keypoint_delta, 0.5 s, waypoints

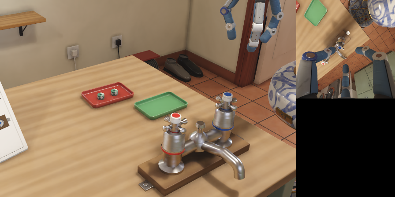R 222 288 766, 0 100 0, 80 0 -60, 59, tips 0 -38 146, 32 19 146, -32 19 146. Camera 556, 2 50 87, 100 -4 0

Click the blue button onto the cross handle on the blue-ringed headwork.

done
